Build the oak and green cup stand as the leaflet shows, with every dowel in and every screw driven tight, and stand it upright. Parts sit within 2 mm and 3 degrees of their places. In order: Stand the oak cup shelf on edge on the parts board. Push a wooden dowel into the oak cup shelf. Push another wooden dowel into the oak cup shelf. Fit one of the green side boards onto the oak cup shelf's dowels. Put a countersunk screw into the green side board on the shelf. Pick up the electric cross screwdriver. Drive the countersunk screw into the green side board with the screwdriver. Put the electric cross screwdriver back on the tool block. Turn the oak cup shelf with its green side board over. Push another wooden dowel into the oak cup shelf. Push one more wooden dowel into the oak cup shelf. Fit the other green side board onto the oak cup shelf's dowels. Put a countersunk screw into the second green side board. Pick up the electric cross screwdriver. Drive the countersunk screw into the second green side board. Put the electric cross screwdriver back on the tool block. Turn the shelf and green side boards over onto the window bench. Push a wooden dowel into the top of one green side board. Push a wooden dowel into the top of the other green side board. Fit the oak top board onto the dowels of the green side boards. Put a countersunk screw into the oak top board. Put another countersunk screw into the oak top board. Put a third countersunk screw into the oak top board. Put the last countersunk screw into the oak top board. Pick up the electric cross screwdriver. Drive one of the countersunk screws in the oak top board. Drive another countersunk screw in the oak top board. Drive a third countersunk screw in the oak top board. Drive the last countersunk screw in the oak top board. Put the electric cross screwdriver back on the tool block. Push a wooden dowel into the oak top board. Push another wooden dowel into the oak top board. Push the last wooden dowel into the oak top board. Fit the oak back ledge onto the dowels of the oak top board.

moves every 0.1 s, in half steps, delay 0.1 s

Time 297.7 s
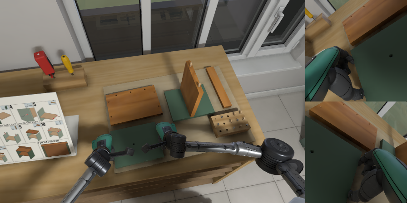C560 R509711328492600498478500598044t509506624i512588625m506544575r490540566l479539559e604674299 L462712317508600502524500403044t509493624i512412625m506456574r490460567l479461559e427643216

R488476492 L516478501
Rt510500501 Lt509502501i504502501
Rt507500501m500500499r500500499 Lt510502501i505502501
Ri503498500m500500498l500500499 Lt511502501
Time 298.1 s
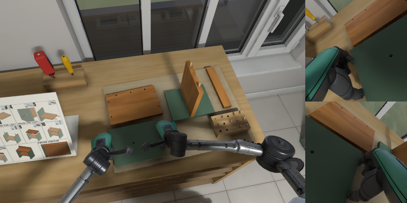C560 R509707328492600498478500598044t509506624i512588625m506544574r490540566l479539559e603672301 L462708317508600502525500403044t509493624i512412625m506456574r490460567l479461559e427641216

R488488492 L518488502t512501500
R490456493t507500500r500500499 L518456502t508501500i504502501m500500499r500500499
R489418495 L519420503t506501500i503502500l500500499
R494396498 L523398508t505500500m500500498r500500498
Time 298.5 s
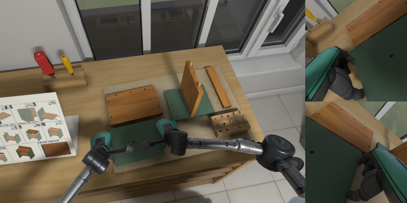C560 R509702328492600498478500598044t508506624i512588625m506544573r490540565l479539558e603671301 L462703317508600502524500403044t510494624i513413625m506456574r490460566l479461559e427641215

R499394502e487456520 L528394511i503501500
R501392506t507501501i503498501e490450519 L532394514
R503390507 L532394516t506499501
R506390506 L534392518
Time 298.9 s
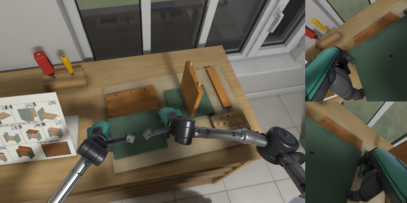C560 R511682330492600498479500598044t507506624i512588625m506544573r490540565l479539558e602663305 L464682319508600502525500403044t509493624i512413625m506456573r490460565l479461558e426637216

R506392506 L533394515
R504392508e487442516 L533392515t506500500
R506394509e496424517 L535394516e509468544
R513404513e503428514 L541404522501506498500
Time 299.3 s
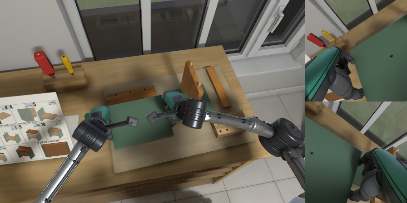C560 R514660333492600498479500598044t507507624i512589625m506544573r490540565l479539558e601653308 L467661322508600502526500403043t509492624i512412625m506456572r490460565l479461558e427633223

R521414519e515436510 L549416527
R532432528e529446507 L560434537
R540446538e534460503 L567448547
R550468547e540482500 L578466556
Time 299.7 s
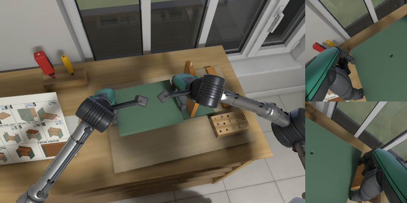C560 R522645339492600498479500598044t507507624i512589625m506544573r490540565l479539558e605640310 L474646328508600502526500403043t509492624i512412625m506456572r490460565l479461558e431627234

R559480553 L586480561
R565490557 L593490566501506498500
R568494561 L594492569
R568496561 L595494570e565482576
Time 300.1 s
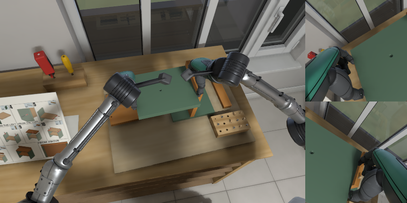C560 R536642352492600498479500598044t508507624i512589625m506544573r490540565l479539558e615638310 L489643341508600501525499403043t509492624i512412625m506456572r490460565l479461558e439623250

R568496561 L595496570e571478570
R568496561 L594494569
R568496561 L594494569
R566498560 L595496567
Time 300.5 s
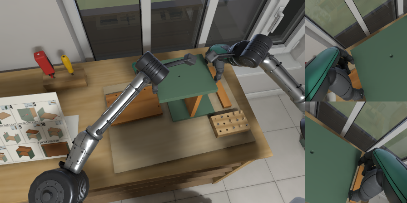C560 R552642366492600498479501598044t508507624i512589625m506544573r490540565l479539558e625639308 L505643356508600501525499403044t509493624i512412625m506456572r490460565l479461558e453620265

R563498558 L590498564
R547506545 L576506552
R531514530 L558516536
R508526513 L537526517
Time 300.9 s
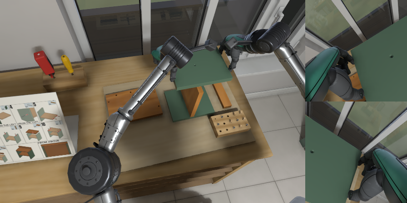C560 R566644378492600497479501598044t509507624i512589625m506544573r490540565l479539558e630639307 L519645368508600501525499403044t508493624i512412625m506456572r490460565l479461558e470619275

R494530501 L523530505
R487520494 L514520500
hold
hold
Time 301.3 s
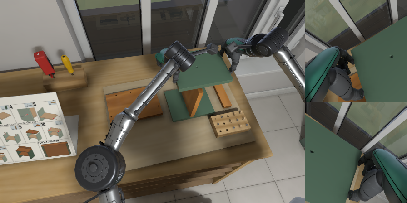C560 R568649380492600498479500598044t509507624i512589625m506544573r490540565l479539558e632642305 L521650370508600502524500403044t508493624i512413625m506456572r490460565l479461558e473621277

hold
R487498491 L516500494501502498500
R488500490500494500500 L515504491
L514502493499502497500
L515498495
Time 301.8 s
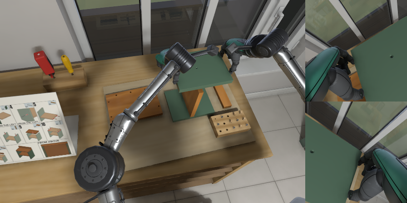C560 R568650380493600498478500598044t509507624i512589625m506544573r490540565l479539558e632642305 L521651369508600502525500403044t508493624i512413625m506456572r490460565l479461558e472622277

hold
Li503501501
hold
R487496494
R487498494 L514498500
R487500494
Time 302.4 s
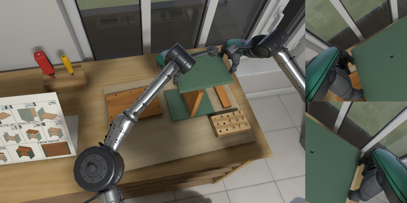C560 R568650379493600498478501598044t509507624i512589625m506544573r490540565l479539558e632642305 L521651369508600501525499403044t508493624i512412625m506456572r490460565l479461558e472622277

R487500494 L516500498
R487502494 L514500497e499494497
R486504493 L514504497i503502500
R486506493 L514504497501502498500
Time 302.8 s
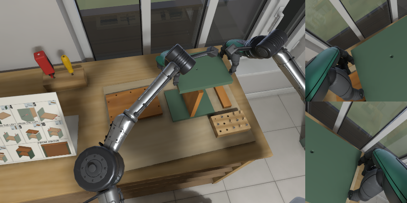C560 R568651380493600498478501598044t509507624i512589625m506544573r490540565l479539558e633643305 L522652369508600501525499403044t508493624i512412625m506456572r490460565l479461558e472622277

R487504494 L516506498
R487506494 L516506498
R487506494 L516508498
R487506494
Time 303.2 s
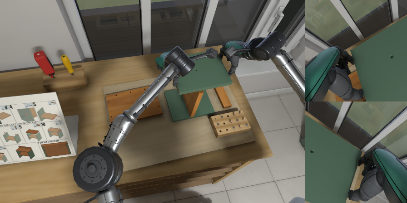C560 R568653379493600498478500598044t509507624i512589625m506544573r490540565l479539558e633644305 L521654369508600502526500403044t508493624i512413625m506456572r490460565l479461558e471622277

hold
L514504500i503502501
hold
hold
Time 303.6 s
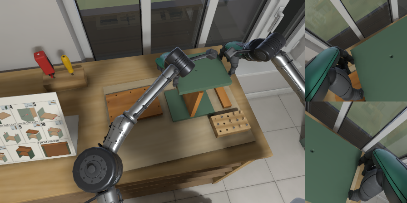C560 R568653379493600498478500598044t509507624i512589625m506544573r490540565l479539558e633644305 L521654369509600502526500403044t508493624i512412625m506456572r490460565l479461558e471623277

hold
hold
R491502496t506502500i503495500 L511504498
R492502497t506509500i504488500m500500499r500501499l500501499 L507504497
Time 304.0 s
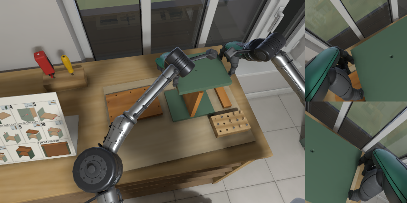C560 R568653379493600498478500598044t509507624i512589625m506544573r490540565l479539558e633644305 L521654369509600502526500403044t508493624i512412625m506456572r490460565l479461558e471623277

R497502498t506517499i504480499m500500497r500500497l501501498 L504504498
R499502497i504483500l501501497 L502504497
R501500498t505507500i502494500m500500497r500500497 L501502496
R503500499t504498501i501503501m500500497r500500497l500500498 L498502496
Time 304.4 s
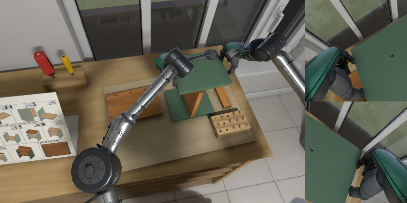C560 R569653379493600498477500597026t512518624i515575625m506544570r490540562l479540556e634645305 L521654368509600502525500403043t510492624i513412625m506456572r490460565l479461558e470623276

R503498499t503494501i500506501m500500497l500500498 L498502496
R504498501t502493500i500507500m500500497r500501498 L495500497
R507496500t501493500i500506500m500500499l500501499 L492496497
R507492500t501494500i500505500m500500501r499501500l500500501 L492492497
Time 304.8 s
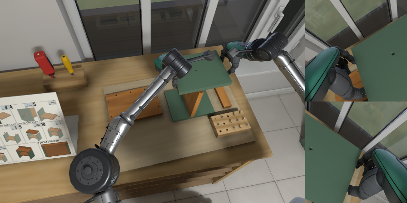C560 R570653380492600498476500597031t514515625i515579626m506544567r490540559l479540554e634645304 L520655368509600502524499403042t513492624i515414626m506456572r490460565l479461558e469623276

R504478501t500499500i500501500m500499508r500499507l500499506 L494478498t501501500i500499500m500500502r500500501l500500501
R498464499499500504500t500495500i500505500r500499507 L500464500502500497500
R491470496498500506500i500504500m500500506 L504468501503500492500
R491486496498500506500
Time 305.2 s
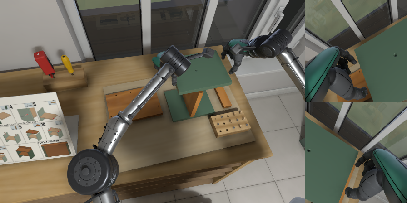C560 R570649380491600498476500597038t515510624i515584625m506543572r490540564l479539558e634643305 L519651368510599502524500403043t515493624i515413626m506456574r490460565l479461559e469622276

hold
hold
R506502502501500496500 L498502499499500504500
R506502502 L497502498
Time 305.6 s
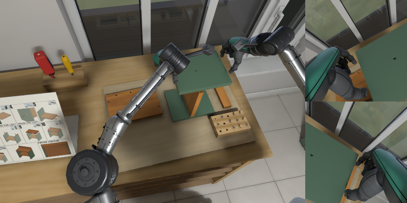C560 R569648379488599497476500597043t515507624i515587625m506543574r490540566l479539560e633643305 L520649368513599503524500403044t515493624i515413626m506456574r490460566l479461559e468622275

R491496499498500506500 L504496501502500494500
R470490495498500518500 L516490505504502483500
R458492491495500526500 L523490508506502476500
R453498491492502531500 L525496509507500471500
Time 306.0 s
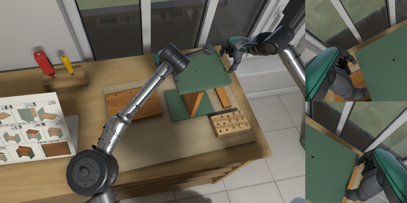C560 R567647379485599496476500597043t515506624i515587625m506543575r490540566l479539560e633643305 L521648368516599504524500403044t515493624i515413626m506456574r490460566l479461559e468622275

R456504490493502529500 L523502508507500471500
R462508492495500523500 L521508509505502477500
R479514496498500513500 L511514505504500486500
R494520498 L504520501
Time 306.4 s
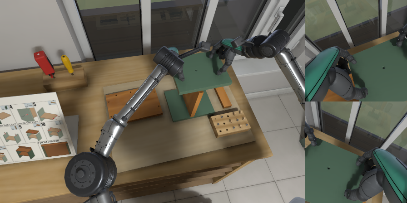C560 R557647377466594492477500597043t515506624i515587625m506543575r490540566l479539560e631647305 L527648370535594508523500403044t515493624i515413626m506456574r490460566l479461559e466627275

R501520498 L501520498500500500500
R501518498 L500518500
R500522500 L500522500
R499528502 L501526503
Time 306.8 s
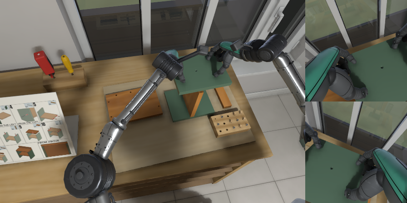C560 R557650377463593492477499597042t516508624i515588625m506543575r490540566l479539560e632649304 L527651370537593510523501403044t515493624i515412625m506456574r490460566l479461559e465629275

R498532503t499497500 L501530503
R498536503i499499500 L501534503
R498540503 L502538504t499501501
R498542503t498496500i499498500 L502540504i498502500
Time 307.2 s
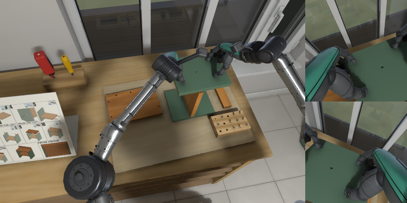C560 R557651376463593492477499597042t516508624i516588625m506543575r490540566l479539560e632650304 L527652370537592510523501403044t516493624i516411625m506456574r490460566l479461559e465630275

R498546503t497495500 L501544506t498502501i498503500
R497548505 L503548507t497503500e495510497
R497552505t496494500 L503552507
R495556504i498497500 L504554505i498504500
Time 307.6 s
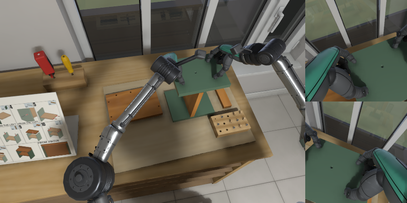C560 R557653376463592492476499597042t517509624i516589625m506543575r490540566l479539560e633651304 L527654370538592510523501403043t517492625i516411625m506456574r490460566l479461559e464631275

Rt495493500i498496500 L503554507t496504500
R500508512498500499500t495492500 L500508512498500499500t495505500
Rt494491500i498495500 Li497506500
R500508512
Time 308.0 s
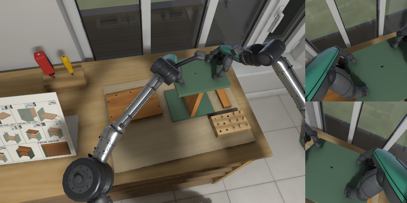C560 R557653376463592491476500597045t516507624i515589625m506543575r490540566l479539560e632651304 L527654370538592509522500402045t516493625i516411625m506456574r490460566l479461559e464631274

Rt500501500
Rt500503500i499501500 Lt499498500i499500500
R502508501500500500500t500504500
R499504502t501504500i500501500 L500504500498500503500t499498500i501500500
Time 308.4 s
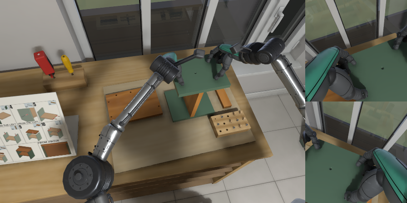C560 R557653377462592492476499597047t514502624i514585625m506543575r490540566l479539560e632651304 L527654371539592510522501403046t514496624i514415625m506456574r490460566l479461559e464631274

R498494499499502497500i500501500 L501494498498498503500t500498500
R503478499t500504500i500502500 L495478497498498503500t500498499i501500500
R512460500t501502500i501502500 L487460494t501499500i500499500
R523448501t501500500 L477448492t501500500i500498500
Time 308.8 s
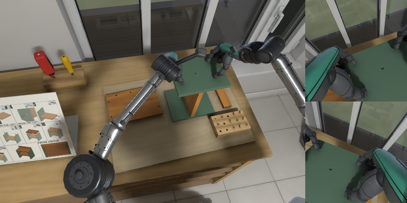C560 R557651377463593492477500597043t514506624i514586625m506543575r490540566l479539560e632650304 L527653371537592509523500403044t513494624i514415625m506456574r490460566l479461559e464630274

R531442504 L471442490t501500500
R526456505 L477456492t501500500
L489480498
R502498501
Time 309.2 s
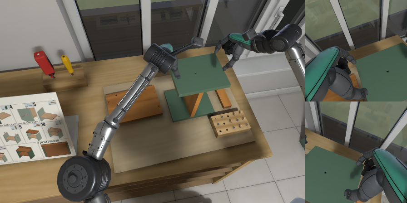C560 R562641378463593492477499597044t515506624i515587625m506543575r490540566l479539560e632645305 L521642369537593509523500403044t514494624i514413625m506456574r490460566l479461559e463626273

hold
hold
hold
hold
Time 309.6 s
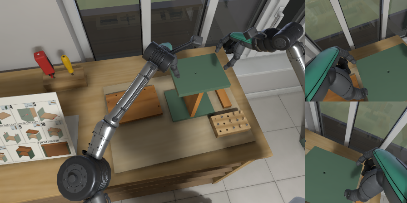C560 R563641378463593492477500597044t515506624i515587625m506543575r490540566l479539560e632645305 L521642369537593509523500403044t515494624i514413625m506456574r490460566l479461559e463626273

L501500498
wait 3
Rt500499500i500502500m500500501
Rt500494501i503507501m499502515
Rt500488500i506513500m499514536
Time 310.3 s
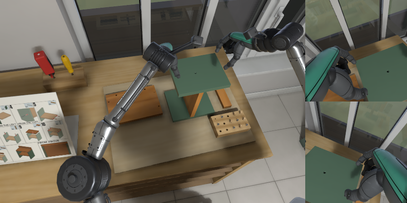C560 R563641378463593492477500597044t515506624i515588625m506543575r490540566l479539560e632645305 L521642369537593509523500403044t515494624i514413625m506456574r490460566l479461559e463626273

Rt500485499i506514499m500545546
Rt500487498i506508499m501559534
Ri504506499m501543514
Ri502503499m501524501
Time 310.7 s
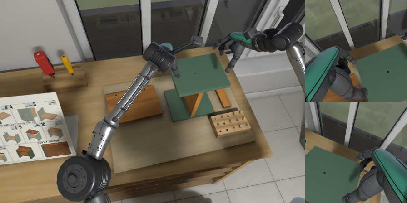C560 R563641378463593492477500597086t515491624i522603625m505582624r490540566l479539560e632645305 L521642369537593509523500403044t515494624i514413625m506456574r490460566l479461559e463626273

Rt500499500
hold
Lt500501500i501498500m500500501
Lt500505501i502493501m499499515r500501506l501501503
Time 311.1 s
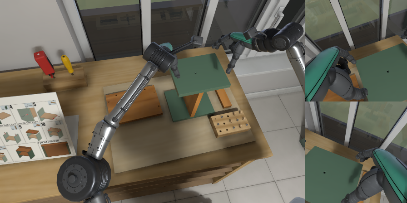C560 R563641378463593492477500597096t515487623i524606624m506606625r490540566l479539560e632645305 L521642369537593509523500403044t515494624i514413625m506456574r490460566l479461559e463626273

Lt500512501i504490501m498481539r499495532l502503517
Lt500515499i505485499m498457547r497465553l498485542
Lt501512497i504490498m499447533r494443548l493450544
Lt501507498i503493498m500460512r497447524l492437525
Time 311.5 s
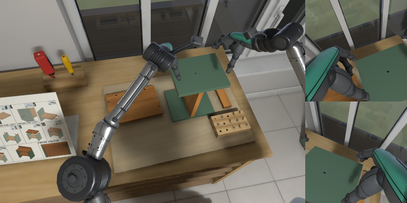C560 R563641378463593492477500597096t515488623i524606624m506606625r490540566l479539560e632645305 L521642369537593509523500403070t515505625i518401626m504440613r489455599l480463580e463626273

Lm500478500r501468503l495455504
Lm500488500r502484498l499477493
Lr502489498l500491495
hold
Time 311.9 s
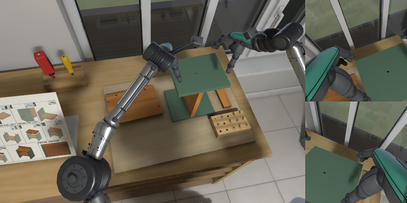C560 R563641378463593492477500597096t515488623i524606624m506606625r490540566l479539560e632645305 L521642369537593509523500403096t515512623i521398625m504397625r486400623l472402606e463626273

Lm500499500
hold
hold
R540516497502494497500t500505501i500491501m500494500 L467508500509484497500t499490502i500503500m500505500r500505500l500505503e469504482
R580532495502490494500t500510501i500485501m500489500 L435514500520466492500t499485502i500509500m500511500r500511500l500510505e442514464
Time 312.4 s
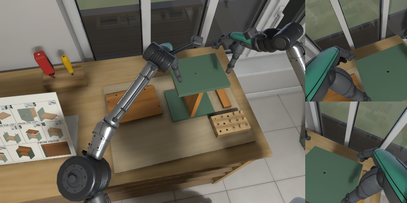C560 R563641378463593492477500597096t515488623i524606624m506606625r490540566l479539560e632645305 L521642369537593509523500403096t516512623i521398625m504394625r488393621l473399604e463626273

R593544489503486492500t500511501i500485501m500487500 L420518498524458489500t499485501i500509500m500512500r500512500l500511505e433522453
R580550481505484492500t500513500i500487500m500488500 L423516497524458489500t500489500m500512500r500512500l500509503
R560564467508480488500t500512500i500487500m500488500 L422518499524458489500t500491500i500507499m500512500r500512500l500507501
R542574458507476486500t500513500i500488500m500488500 L422518502524458489500t500496500i500510500m500512500r500512500l500503500
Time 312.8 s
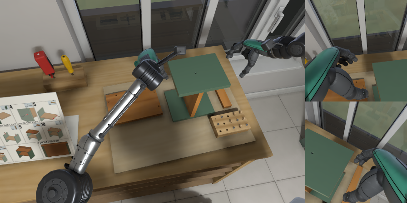C560 R579649376469595491468498595075t515500624i524588625m506592625r490540566l479539560e644650299 L507645370537587533548512413074t515496625i521408626m504407625r488406621l473411609e451629265

R526582450507474486500t500513500i500488500m500488500 L422518502524458489500t500496500i500509500m500505500r500505500l499499499
R516586443507472486500t500512500i500488500m500488500e554516447 L422518502524458489500t500497500i500504500m500504500r500504500l499497498
R512588438508470484500t500510500i500488500m500488500 L423520500524458489500i500502500l499497498
R512588438508472484500t500509500i500490500m500488500 L425520501524458489500t500502500i500500499m500501500l499497498
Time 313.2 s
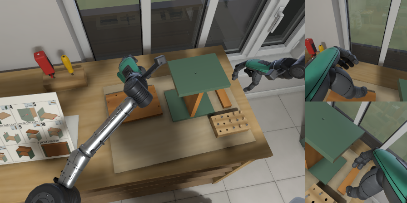C560 R586666367480598493451496587044t515516624i524573625m506577625r490540566l479539560e656655288 L490648371530576558573521435058t515490625i521418626m504417626r488416621l473417611e444635258

R503586440507474486500t500509500i500495500m500489500 L425518501524458489500t500501500i500501500l499499498e490520486
R491580444507474486500t500510500i500497500m500495500 L427518502525458488500t500499500m500501500l499494498e496518492
R469570446506476487500t500504500m500496500 L427520502525458490500t500499500l499499498e499522497
R447558446504482491500t500504500 L426520504525456490500e505524503
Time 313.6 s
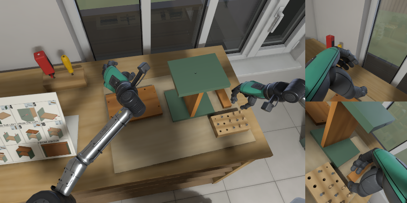C560 R587684354493600497435498576021t515527624i524564625m506564625r490540566l479539560e664655278 L474651372516562577590523463057t515490625i521418626m504418626r488418621l473416610e442640255

R426548449503486492500t500500499i500499500 L425520506524456489500t500499500i500501500l500502500
R421540456504486493500t500501500i500499500r500500499l500500499 L426518504524458489500
R447524472t500501500r499500500l501500500 L426518504524458489500
R479508489 L427518505524458489500t500499500i500499500
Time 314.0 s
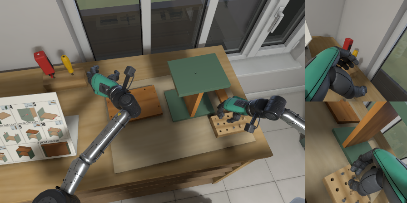C560 R574695344499600500426500567017t515530624i524562625m506562625r490540566l478539559e661661279 L458655373495547588598519496055t515489625i521419626m504419626r488418621l472416609e443645256

R499498497500500500500r500500501l500500501 L430518504524458489500i500499500e525516524
L430516504525458490500e530520527
R502500501 L429516506525458490500e539532528
L432518508524460489500e548538532
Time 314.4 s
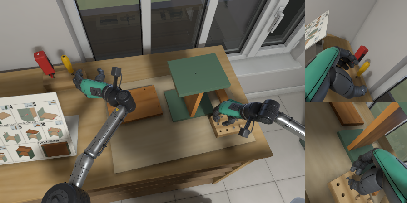C560 R572696342500600500425500566016t515531624i524562625m506562625r490540566l479539560e660662280 L444657374474534590597510524055t515488625i521419626m504419626r488418621l472416609e448649260

L456512505514474493500e535524523
L486506500
hold
L501498498
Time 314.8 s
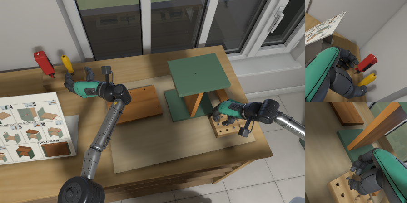C560 R572696343500600500425500566016t515531624i524562625m506562625r490540566l478539560e660662280 L432660376456524586589500546055t515488625i521419626m504419626r488418621l472416609e454654265

hold
hold
hold
L499498502
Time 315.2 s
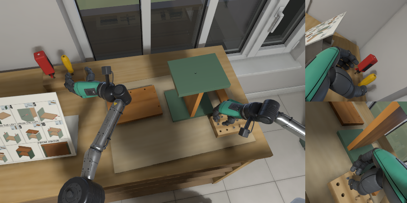C560 R572696342500600500425500566016t515531624i524562625m506562625r490540566l478539560e660662280 L432660375456524586589500546055t515488625i521419626m504419626r488418621l472416609e454654265

hold
hold
hold
R501518498
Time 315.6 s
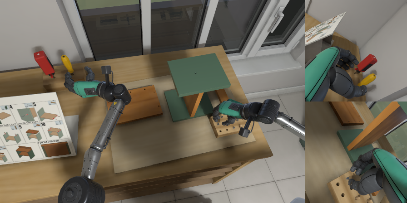C560 R572696342500600500425500566016t515531624i524562625m506562625r490540566l478539560e660662280 L432660376456524586589500546055t515488625i521419626m504419626r488418621l472416609e455654265

R503534499
R501538498
R501530498
R501518498
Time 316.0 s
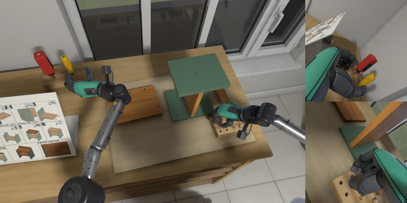C560 R572702342500600500425500566016t515531624i524562625m506562625r490540566l478539560e660663279 L432660376456524586589500546055t515488625i521419626m504419626r488418621l472416609e454654265

R500506500
hold
Rt500502500i500497500m500497500
Rt500505500i500495500m500495500
Ri500495500m500495500
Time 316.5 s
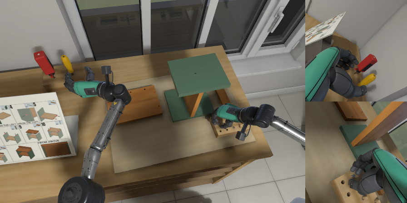C560 R572704342500600500425500566015t515531624i524561625m506561625r490540566l478539560e660664279 L432660376456524586589500546055t515488625i521419626m504419626r488418621l472416609e454654265

Rt500505500i500494500m500495500
Rt500504500i500494500m500495500
Rt500504500i500494500m500495500
Rt499504500m500495500
